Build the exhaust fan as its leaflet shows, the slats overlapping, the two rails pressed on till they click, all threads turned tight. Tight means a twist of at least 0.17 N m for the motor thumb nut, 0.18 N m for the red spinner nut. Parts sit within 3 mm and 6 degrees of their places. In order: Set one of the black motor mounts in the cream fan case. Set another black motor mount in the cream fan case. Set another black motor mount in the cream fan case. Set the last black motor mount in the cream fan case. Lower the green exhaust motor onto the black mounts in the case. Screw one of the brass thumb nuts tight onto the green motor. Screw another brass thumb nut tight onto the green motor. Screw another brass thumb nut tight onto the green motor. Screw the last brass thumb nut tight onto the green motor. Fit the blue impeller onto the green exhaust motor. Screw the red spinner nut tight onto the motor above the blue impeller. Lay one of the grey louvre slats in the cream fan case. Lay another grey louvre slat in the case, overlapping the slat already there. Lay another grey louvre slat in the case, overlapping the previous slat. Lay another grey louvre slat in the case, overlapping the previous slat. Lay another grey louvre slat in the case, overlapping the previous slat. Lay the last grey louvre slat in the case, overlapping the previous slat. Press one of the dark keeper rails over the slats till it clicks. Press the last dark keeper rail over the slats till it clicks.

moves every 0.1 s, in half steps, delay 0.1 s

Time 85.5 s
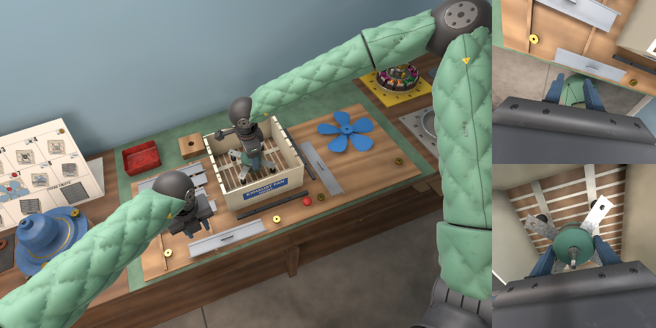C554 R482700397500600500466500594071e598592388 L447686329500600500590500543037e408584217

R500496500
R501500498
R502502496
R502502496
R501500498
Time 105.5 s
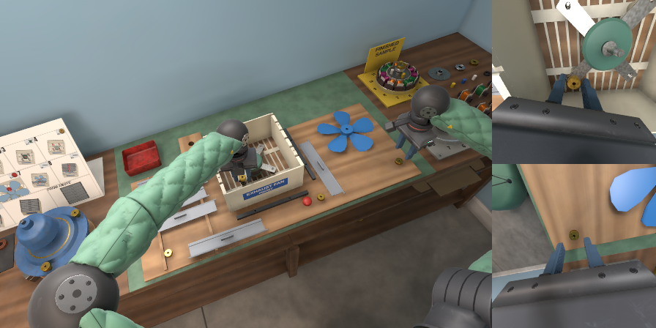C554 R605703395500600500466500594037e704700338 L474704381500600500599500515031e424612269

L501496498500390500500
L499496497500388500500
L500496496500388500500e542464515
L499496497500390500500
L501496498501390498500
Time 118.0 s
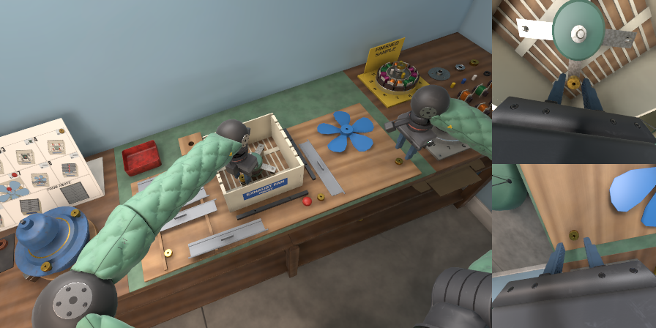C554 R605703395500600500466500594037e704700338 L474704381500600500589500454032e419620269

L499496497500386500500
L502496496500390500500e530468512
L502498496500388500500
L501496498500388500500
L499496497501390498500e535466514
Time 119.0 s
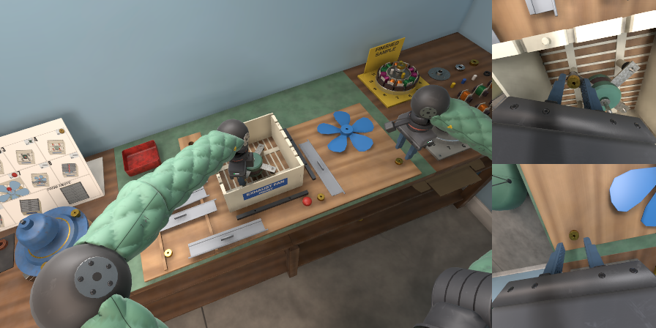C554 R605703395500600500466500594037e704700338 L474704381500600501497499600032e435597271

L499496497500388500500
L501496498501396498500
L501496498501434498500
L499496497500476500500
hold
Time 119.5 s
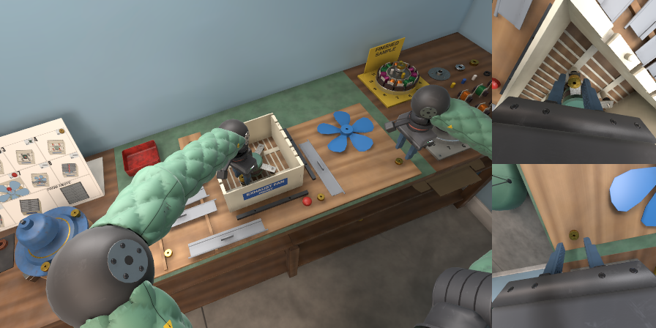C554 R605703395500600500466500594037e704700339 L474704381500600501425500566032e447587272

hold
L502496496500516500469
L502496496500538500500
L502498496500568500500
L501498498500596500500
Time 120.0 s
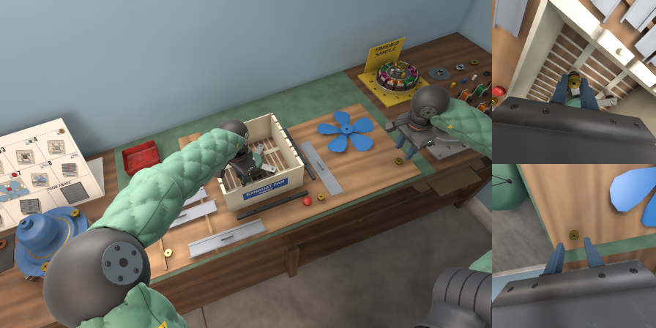C554 R605703395500600500466500594037e704700339 L474704381500600500438500579023e445588272

L501498498500610500500e455556506
L501498498500614500500
L501498498502614501500
L501498498500612500500
L501498498500610500500
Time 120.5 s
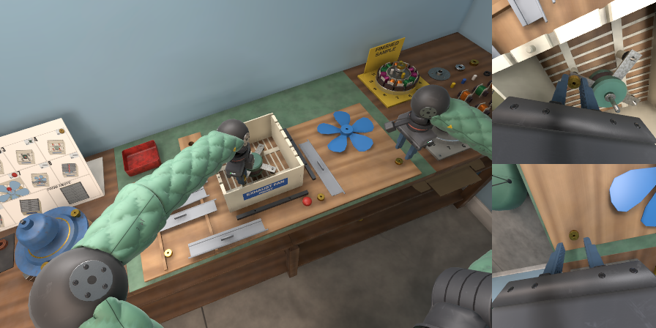C554 R605703395500600500466500594037e704700338 L474704381499600500536500593023e433600270

L501498498501610498500e471554506
L501498498501612498500
L501498498500612500500
L501498498502610501500
L501498498501610498500e483548508
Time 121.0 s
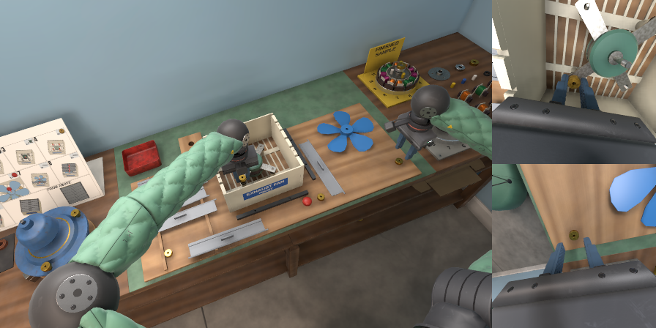C554 R605703395500600500466500594037e704700338 L474704381500600500598500518023e424612270

L501498498500614500500
L501498498502610501500
L501496498500610500500
L501496498500612500500
L501496498501612498500e493538510
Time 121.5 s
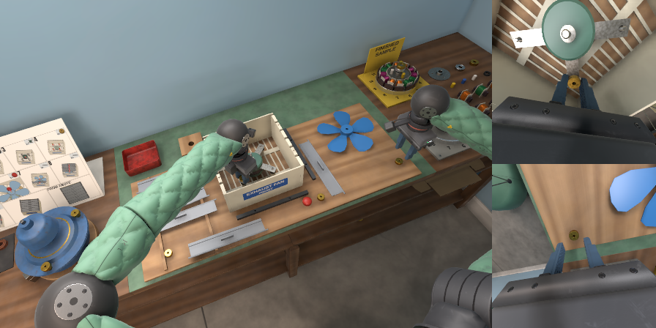C554 R605703395500600500466500594037e704700338 L474704381500600500565500424023e418622269

L501496498501612498500
L501496498502610501500
L502496496502612501500
L502496496502612501500
L502496496500610500500e501530512
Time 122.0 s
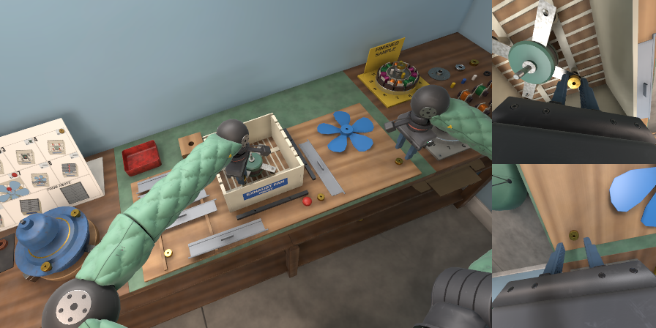C554 R605703395500600500466500594037e704700338 L474704381500600500466500406023e415631269

L502496496500610500500
L502496496500610500500
L502496496500610500500e502528510
L502496496500604500500
L502496496500566500500
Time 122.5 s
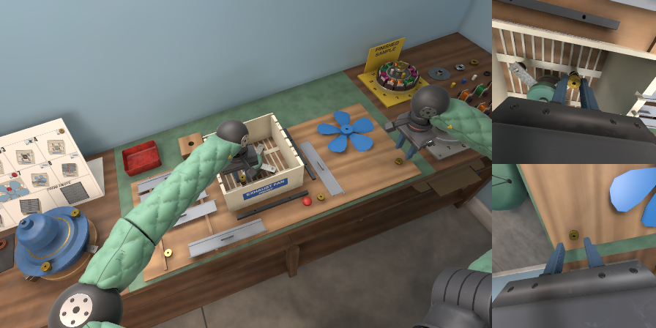C554 R605703395500600500466500594037e704700338 L474704381500600500402500480023e413637269

hold
L502496496500504500500
hold
hold
L502498496500482500510
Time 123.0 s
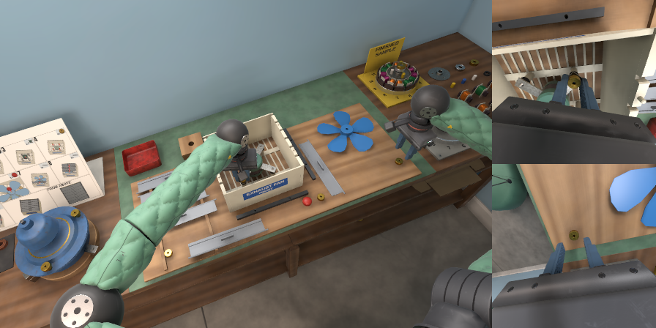C554 R605703395500600500466500594037e704701338 L474704381500600500400500501023e413639270

L502498496500462500508
L502498496500432500500
L501496498500406500500e513484510
L499496497500394500500
L499498497500390500500
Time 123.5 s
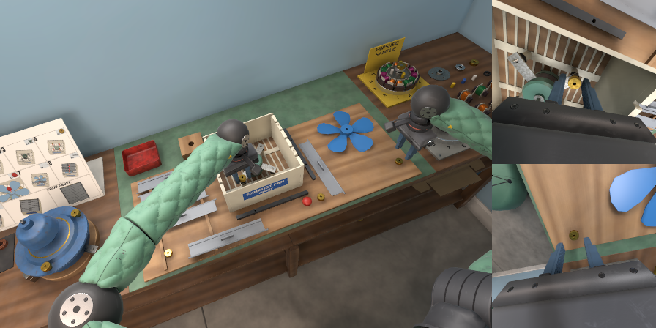C554 R605703395500600500466500594037e704700338 L474704381500600500416500446031e414636270

L499498497501390498500e512484508
L501496498501392498500
L501496498500392500500
L501496498500392500500
L499496497500392500500e516480509
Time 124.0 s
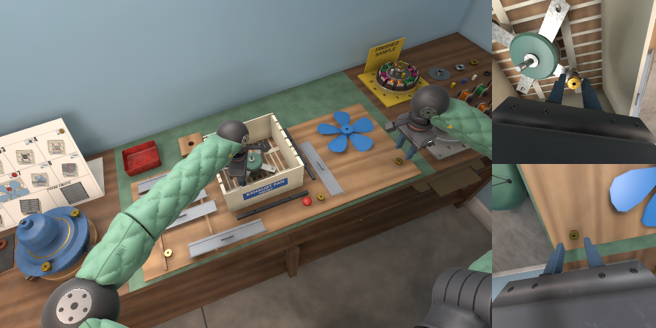C554 R605703395500600500466500594037e704700338 L474704381500600500502500400031e416630269

L500496496500392500500
L502496496500390500500e520472509
L501498498501390498500
L501496498500392500500
L499496497500390500500
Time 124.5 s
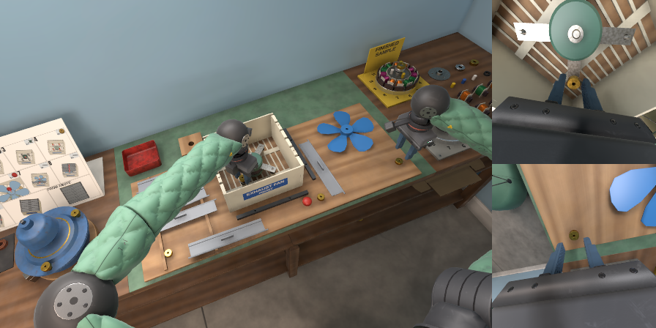C554 R605703395500600500466500594037e704700338 L474704381500600500586500449031e419621269

L499496497500388500500e526466510
L500496496500390500500
L502494496500392500500
L501496498500392500500
L499498497500390500500
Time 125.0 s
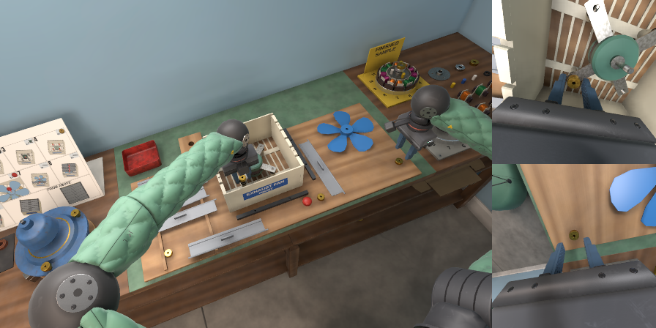C554 R605703395500600500466500594037e704700338 L474704381500600500588500548031e424611270

L499496497500392500500e535468514
L501496498500392500500
L501496498502390501500
L500496496500390500500
L500496496501398498500e545466516
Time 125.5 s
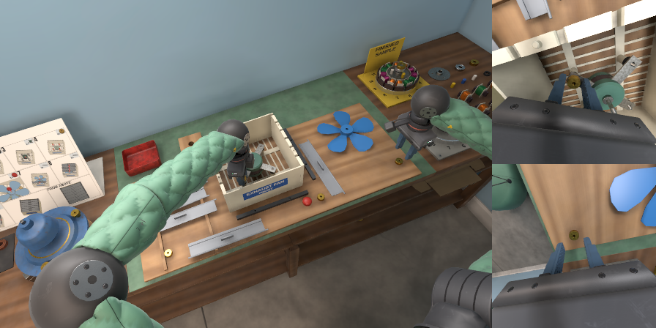C554 R605703395500600500466500594037e704700338 L474704381500600500505500600031e433600270

L501496498501438498500
L501496498500476500500
hold
hold
L499496497500516500469
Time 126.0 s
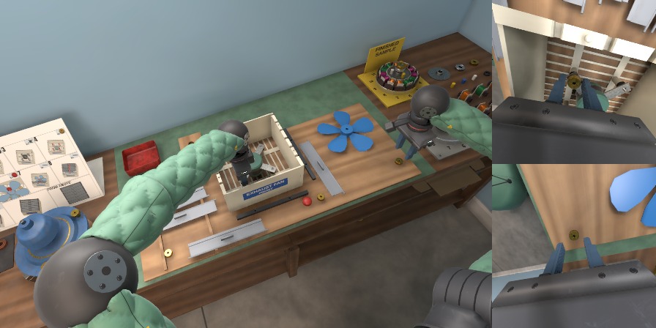C554 R605703395500600500466500594037e704700338 L474704381500600500467500594031e439594271

L501496498500536500500
L502498496500568500500
L499498497502596501500
L499498497502606501500
L499498497502606501500
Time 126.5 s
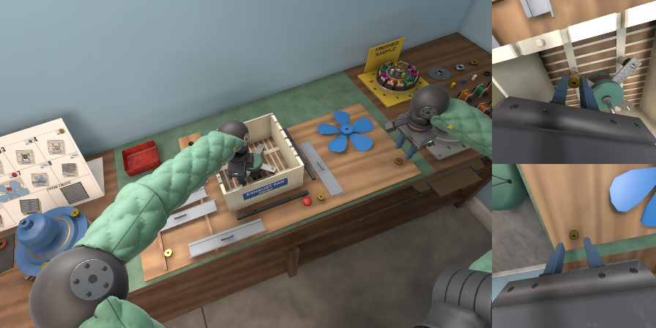C554 R605703395500600500466500594037e704700338 L474704381500600500524500597022e433599270

L499498497500578500500
L501498498500552500500
L501498498502538501500
L501498498502536501500
L501498498500536500500
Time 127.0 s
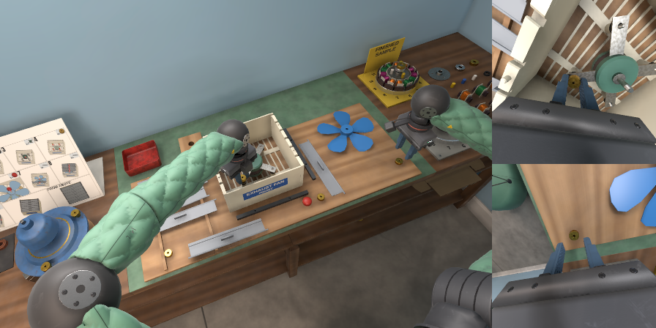C554 R605703395500600500466500594037e704700338 L474704380500600500574500567022e426608270

L501498498501542498500
L501498498500566500500e491532509
L501498498500594500500
L501498498500606500500
L501498498502604501500
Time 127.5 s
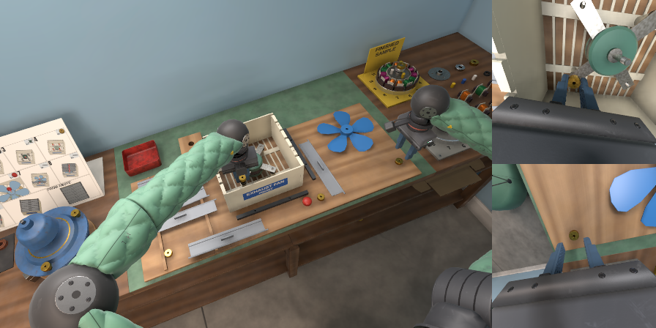C554 R605703395500600500466500594037e704700338 L474704380500600500599500511022e423613270

L501498498503578499500e492532507
L501498498501550498500
L501498498500536500500
L501498498500534500500
L501498498500534500500
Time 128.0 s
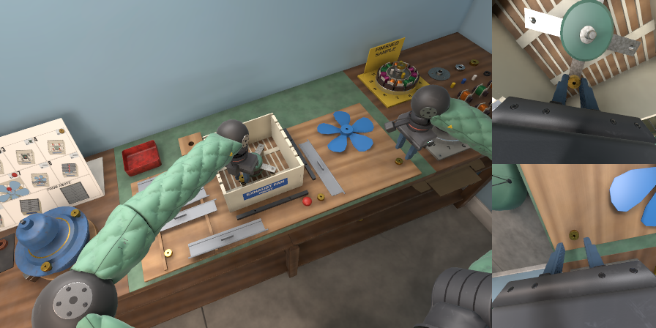C554 R605703395500600500466500594037e704700338 L474704380500600500589500455022e419619269

L501498498500536500500
L501498498500544500500
L501498498500552500500
L503498499500556500500
L503498499500556500500
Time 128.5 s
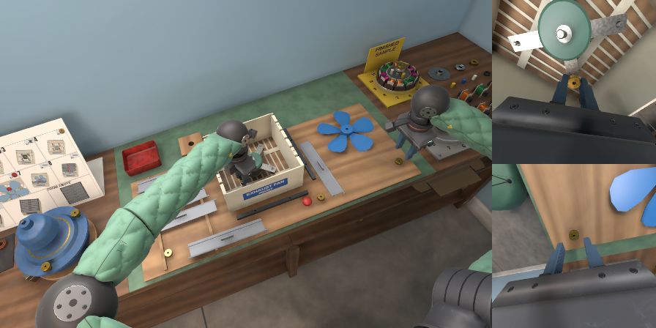C554 R605703395500600500466500594037e704700338 L474704381500600500563500423022e418624269

L503496499500556500500
L503496499501556498500e500522509
L503496499501558498500
L502496496502558501500
L502496496502558501500
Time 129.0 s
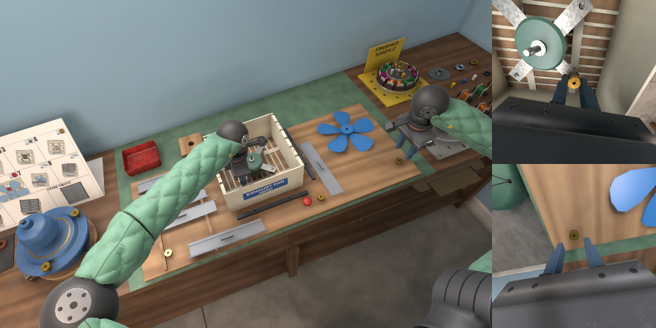C554 R605703395500600500466500594037e704700338 L474704381500600500515500401022e416628269

L503496497500554500500
L503496497500542500500
L503496497501526498500
L502496496501520498500
L501496498500496500500
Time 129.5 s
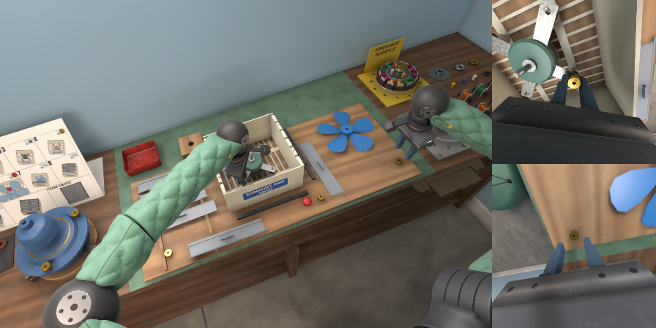C554 R605703395500600500466500594037e704700338 L474704381500600500477500403022e415631269

hold
hold
hold
hold
L501496498500522500500
L501496498500540500500
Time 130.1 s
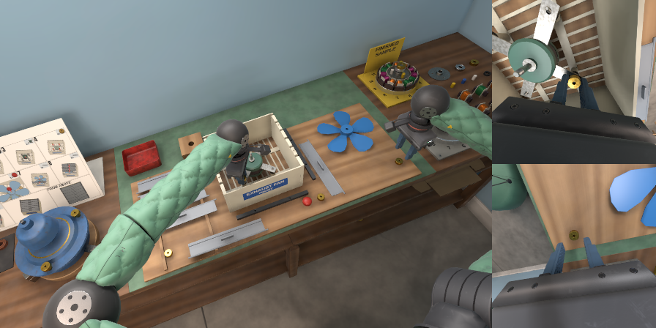C554 R605703395500600500466500594037e704700338 L474704381500600500478500402022e415631269

L501496498500530500500
hold
L501496498502504501500
hold
hold
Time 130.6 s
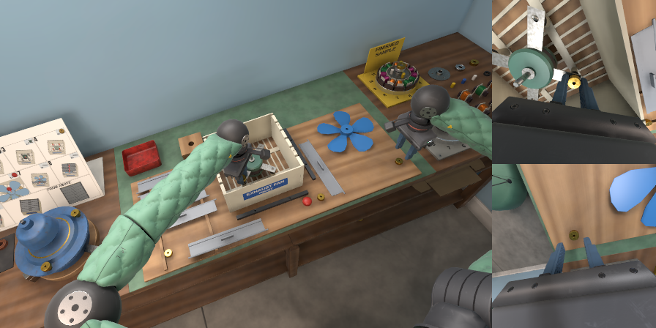C554 R605703395500600500466500594037e704700338 L474704381499600500462500408022e415633270

L501496498500516500500
L501496498500530500500
L501496498500524500500
hold
hold
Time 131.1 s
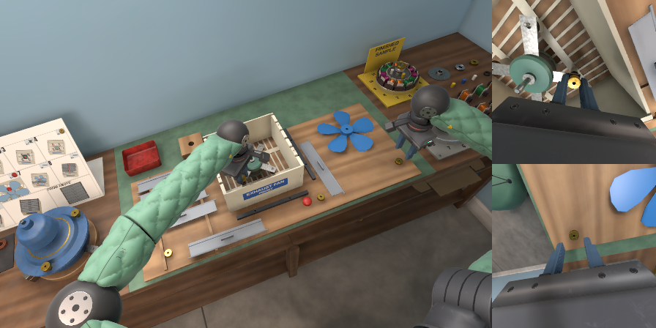C554 R605703395500600500466500594037e704700338 L474704381499600500449500414022e414634270

L501496498500502500510
hold
hold
L500498496
R499498497 L500494496
R501510498 L500480496
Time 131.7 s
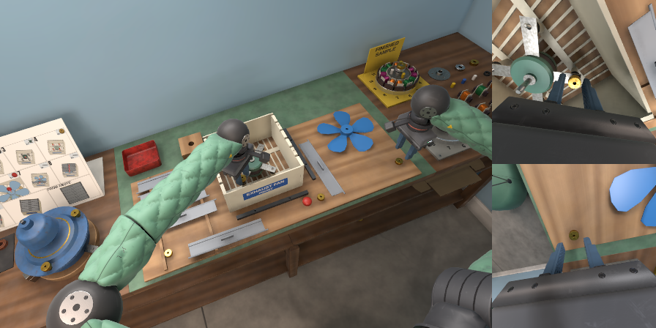C554 R605703395500600500466500594037e704700338 L474704381499600500449500414032e414634270

R501526498 L499460497
R503542497 L500432496
R503550497 L495410491501498498500e509460495
R502542496 L480404477502492501500
R499526497 L463420461500484500500
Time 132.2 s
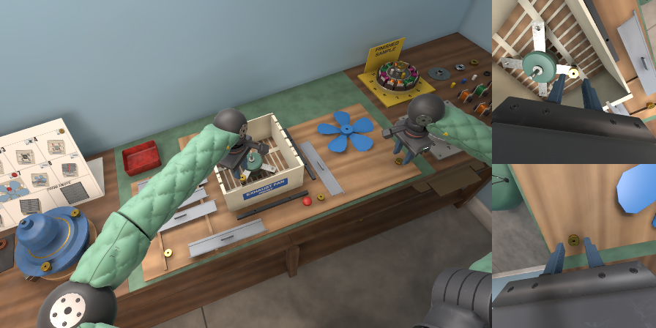C554 R605712395500600500466500594037e705703335 L474691380500600500449500414032e415627268

R499512497 L443456441501474498500
R498504499500500500477 L426488426500468500505
L417510418500464500500e449498424
R501496498 L420518419500464500500e452502423
L419522417500464500500e453508421
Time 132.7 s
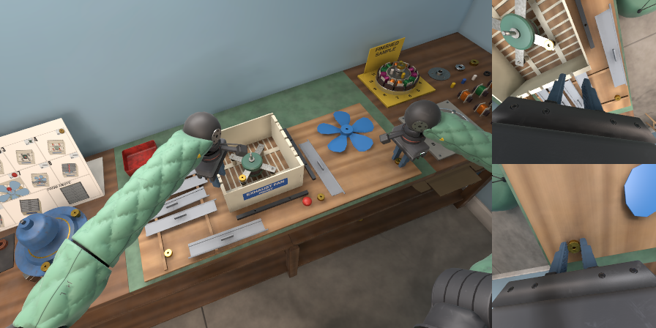C554 R605716395500600500466500594023e706704333 L458682365500600501471501404036e404620249

L422524420498464499500e456512423
L420522419498464499500e459514422
L418524416500464500500e461514416
L419524417500464500500e466514416
L419526419500464500500e470518418
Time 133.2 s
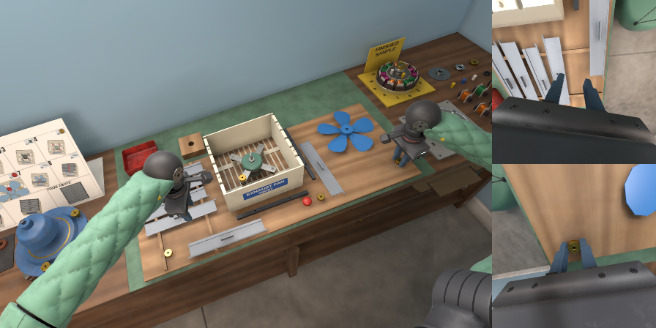C554 R605716395500600500466500594023e706704333 L436689343500600501505501400037e391622225

L424532426500468500500e474520427
L436540433500472500500e479522435
L457542454500480500500
L478540477498490499500
L493522492
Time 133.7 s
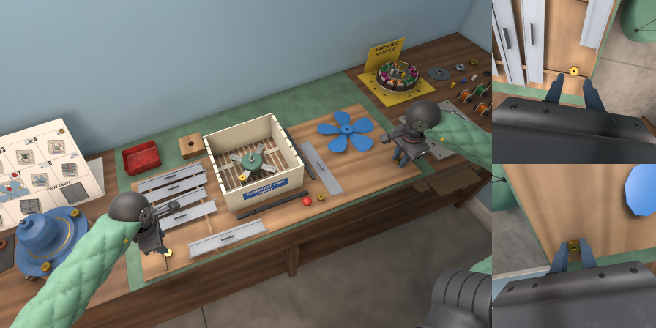C554 R605716395500600500466500594023e706704333 L417699325500600501532501405037e384627204

L499508497500498500500
hold
hold
hold
R499480497
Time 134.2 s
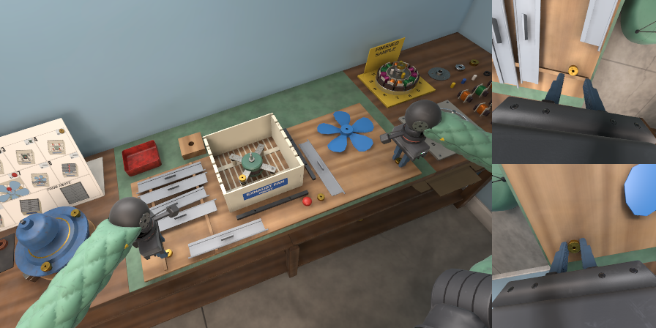C554 R605716395500600500466500594023e706704333 L416703324500600500534500406037e383629203

R496462498500498500500
R482452501500488500500
R459450503500476500500e479456561
R425452510501458498500e466434588
R399456513500442500500e450420605
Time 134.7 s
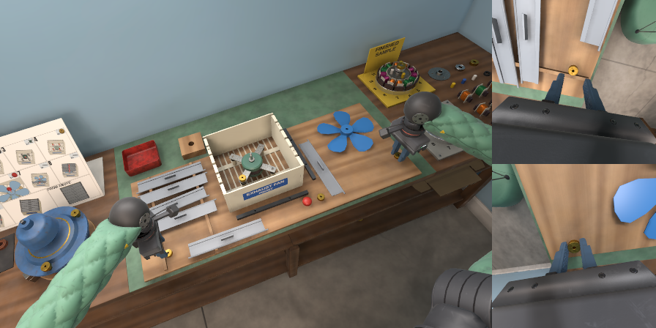C554 R601708396500600500458500591023e703699340 L416703324500600500534500406037e383629203

R388460514500436500500 L499498497
R381462516502432501500
R381462516502432501500
R385464515499434502500
R385462515499432502500
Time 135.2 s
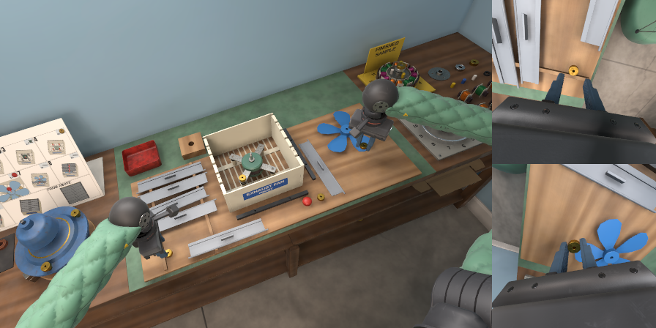C554 R571698401501600501414500552023e687676368 L416703325500600500534500406037e383629203

R383462515502432501500
R379462515502432501500
R381464516500432500500
R382464516499432502500
R382462516499432502500e384390541
